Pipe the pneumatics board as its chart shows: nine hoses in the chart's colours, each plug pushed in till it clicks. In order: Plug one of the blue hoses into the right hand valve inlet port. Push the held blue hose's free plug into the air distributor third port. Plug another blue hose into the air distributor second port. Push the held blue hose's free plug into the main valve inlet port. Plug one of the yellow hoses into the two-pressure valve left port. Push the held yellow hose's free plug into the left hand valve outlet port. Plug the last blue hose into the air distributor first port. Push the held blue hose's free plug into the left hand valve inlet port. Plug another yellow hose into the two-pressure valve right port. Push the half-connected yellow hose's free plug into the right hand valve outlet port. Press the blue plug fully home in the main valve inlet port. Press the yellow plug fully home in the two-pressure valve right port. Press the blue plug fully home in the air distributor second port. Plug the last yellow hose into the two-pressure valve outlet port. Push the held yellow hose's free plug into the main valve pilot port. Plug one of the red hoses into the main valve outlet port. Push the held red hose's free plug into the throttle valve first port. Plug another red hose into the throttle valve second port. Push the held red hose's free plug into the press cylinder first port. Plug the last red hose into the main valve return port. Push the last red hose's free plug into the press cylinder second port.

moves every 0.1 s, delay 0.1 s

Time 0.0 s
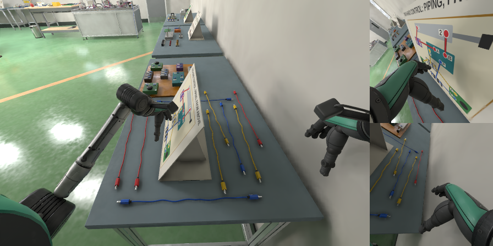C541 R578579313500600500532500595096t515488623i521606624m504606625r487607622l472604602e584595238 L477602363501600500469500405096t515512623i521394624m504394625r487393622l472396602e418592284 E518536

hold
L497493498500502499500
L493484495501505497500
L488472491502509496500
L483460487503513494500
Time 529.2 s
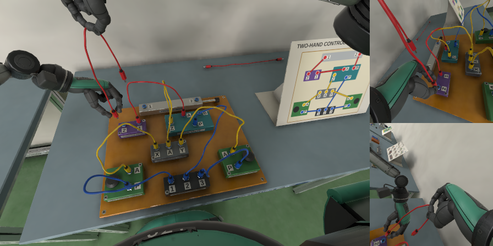C554 R448541341467592520419461543000t518539607i519552608m507545563r490543556l478542551e569518314 L444598335524594477431500428014t515468625i524439626m507438625r490460566l479461559e379544254 E489549

Lt500495500i500506500m500505500
Lt500499499i500502499m500505500
Lm500506500
Lt500492498i499505499m499502499
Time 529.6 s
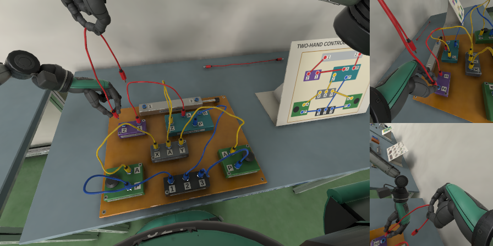C554 R448541341466592520419461543000t518539607i519552608m507545563r490543556l478542551e569518313 L444599335524594477431500428009t515466625i524443626m507443626r490460566l479461559e379544254 E489549

Lt501485496i498508498m499503497r500499498l500500498
Lt501483495i498508498m499503497r500500497l501500497
Lt502485495i498508497m500505497
R501502500 L500501500i498509497r500500497l501499497
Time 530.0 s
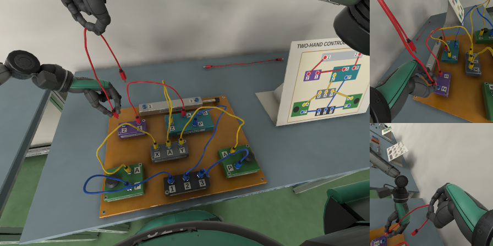C554 R448541342466592520419461543000t518539607i519552608m507545563r490543556l478542551e569518313 L444598335524594477431500428006t514464625i524443626m506443625r490460564l479461557e379544254 E489549

R503507501500499499500 L501504500501497500500r500500497
R505513503 L503508500501494501500l500500498
R506518504500499500500 L504512500501491502500t502485495m499506497r500500497l500500498
R507520503500499500500 L505513500502490502500i498510496l500500498
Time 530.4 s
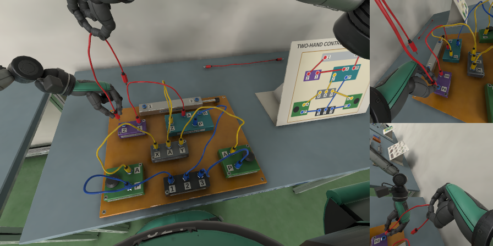C554 R450545342467592520418462542000t518539607i519552608m507545563r490543556l478542551e570520314 L445601335525595479435500424006t514464624i524443626m507443625r491460560l479460555e379544253 E489549

R506517503500498499500 L504511500502491502500r500499497l500499498
R505512502 L502506500502494501500t503484495l500499498
R502505501 L501503500m500506497r499499498
Lr499499499l500499499
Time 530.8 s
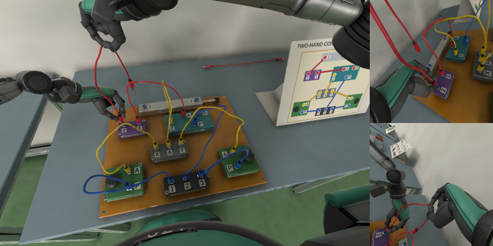C554 R452552343467593519417462541000t518539607i519552608m507545563r490543556l478542551e573524313 L446605335525596485444501417005t514464624i524443626m506443625r491459557l479459552e378545251 E489549

Lt503483494i497510496m500507497
hold
R500501500 Li497511496r500498499
R500503500 L500500499501500498500t503482494
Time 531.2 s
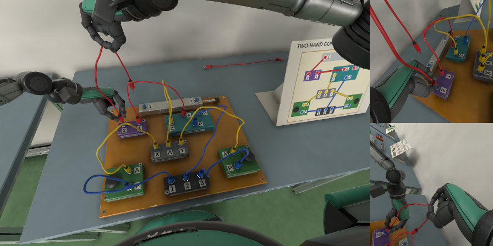C554 R452552343467593519417462541000t518539607i519552608m507545563r490543556l478542551e573524313 L447606335525596485444501417005t514464625i524443626m506443625r490459557l478459551e378545251 E489549

R500506500 L500501498502500498500
R500507499 L500502498501500499500
R501508499 L500503499
R501509500 L500505500
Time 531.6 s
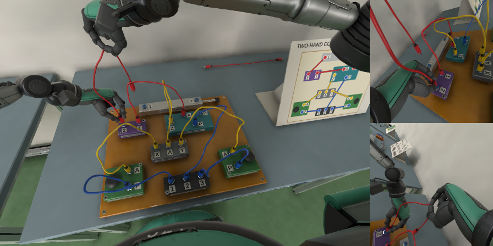C554 R452554343467593519417462541000t518539607i519552608m507545563r490543556l478542551e573525313 L447606335527595486444504417005t514463625i524443626m506443625r490457556l478459551e378545250 E489549

R500508500 L500505500
R500505500 L500503500
hold
hold
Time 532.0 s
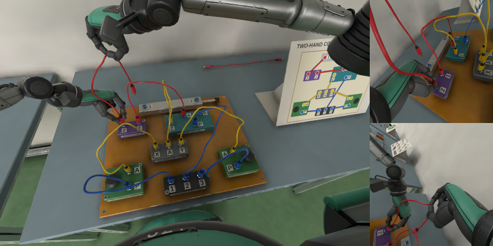C554 R452557343467593519417462541000t518539607i519552608m507545563r490543556l478542551e573527314 L447607335527595486444504417005t514463625i524443626m506443625r490457556l478459551e378546251 E489549

hold
hold
R500490500e501491499 L500500499
R500483500 L500497499
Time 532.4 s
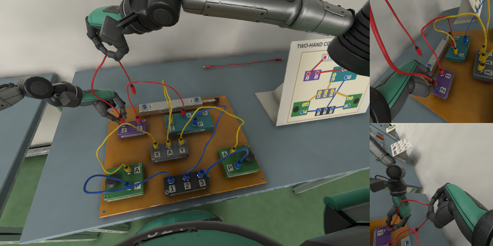C554 R452557343467593519417462541000t518539607i519552608m507545563r490543556l478542551e573527314 L447607335527595486444504417005t514463625i524443626m506443625r490457556l478459551e378546251 E489549

R500487500
hold
L500499500
hold
hold
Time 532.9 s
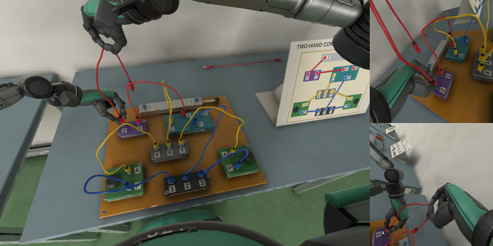C554 R452553344467593519417462541000t518539607i519552608m507545563r490543556l478542551e573524313 L447607335527595486444504417005t514463625i524443626m506443625r490457556l478459551e378546250 E489549

hold
R500502500 L500499499503500500500
R500504500 L500499499505500501500
R500504499 L500500499504500501500
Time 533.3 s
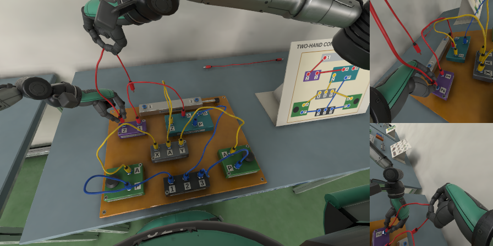C554 R452554344467593519417462541000t518539607i519552608m507545563r490543556l478542551e573524313 L447606335527596489444506417005t514463625i524443626m506443625r490457556l478459551e378546250 E489549

R500504499
R500507500 L500502499
R500508500 L500504500
R500505500 L500504500
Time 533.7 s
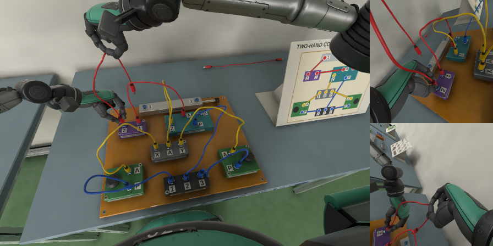C554 R452556344467593519417463541000t518539607i519552608m507545563r490543556l478542551e573525313 L446607335526596491444508417005t514463625i524443626m506443625r490457556l478459551e377546249 E489549

hold
Li498513495
hold
hold
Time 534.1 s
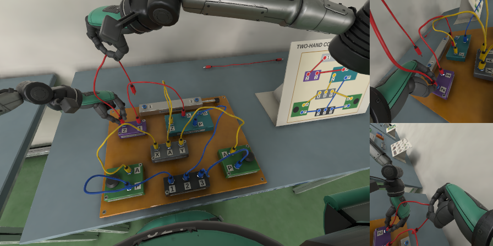C554 R452557344467593519417462541000t518539607i519552608m507545563r490543556l478542551e573526314 L446608335526596491444508417005t514463625i525443626m506443625r490457556l478459551e377546249 E489549

L500503500
L500506499e500498501
L500509499
L500511499t505483494
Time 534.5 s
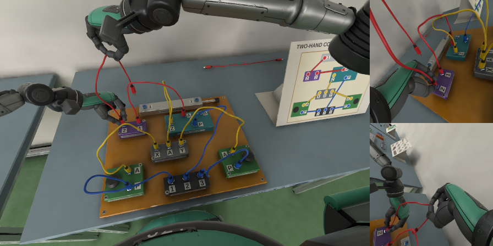C554 R452557344467593519417462541000t518539607i519552608m507545563r490543556l478542551e573526314 L446609335526596491444508417005t514463624i525444626m506443625r490457556l478459551e377546249 E489549

L500512499
L500512499
L500510499
hold
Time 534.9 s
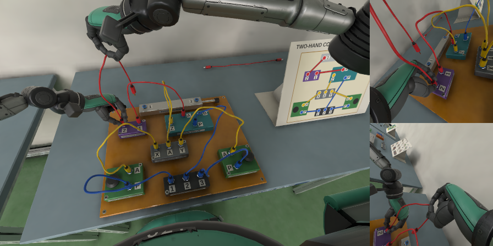C554 R452557344467593519417462541000t518539607i519552608m507545563r490543556l478542551e573526314 L446611335526596492444508417004t515463624i525444626m506443625r490457556l478459551e378547250 E489549

hold
L500503498
L500500499
L500498499i496513495m500509496
L500497499
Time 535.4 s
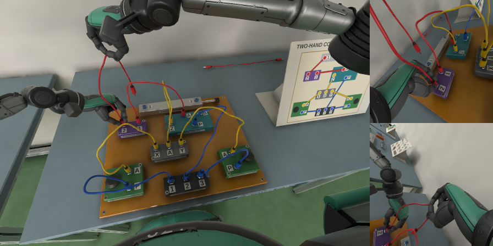C554 R452557344467593519417462541000t518539607i519552608m507545563r490543556l478542551e573526313 L446611335526596491444508417004t515463624i525444626m506443625r490457556l478459551e378546249 E489549

Lt504486495i496512495m500508496
Lt504485495
Lt504484494i496513495m499509496
hold
Lt503488496i497510497m500507497
L500499499t501496499i499503499m500502499
L500500499t500501500i500499500m501499500
L500501499t500501500i500499500m500498500
Lt501502500i500498500m500498500
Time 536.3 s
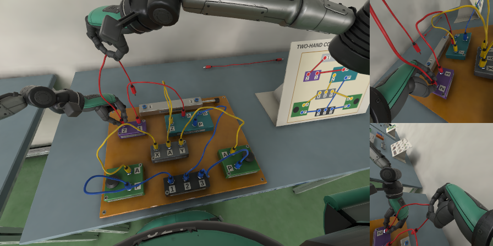C554 R452557344467593519417462541000t518539607i519552608m507545563r490543556l478542551e573526313 L446611335526596491444508417006t514464625i525442626m506442625r490457556l478459551e378546249 E489549

Lt501502500i500498499m500497500
Lt500506500i500493499m500494500r500501501l500501501
Lt500510500i501487499m500487500r500501502l500501504
Li499490500r500502506l500501503
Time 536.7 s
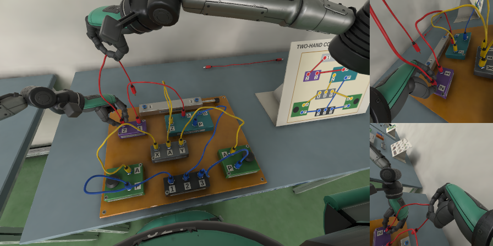C554 R452557344467593519417462541000t518539607i519552608m507545563r490543556l478542551e573526313 L446611334526596491444507417016t515468625i525437625m506437625r490458556l478459552e378546249 E489549

Li498496500m500496500r500501504l501501506
hold
L500499500r500502503l501501504
L499497501i500501500r500502503l500500502
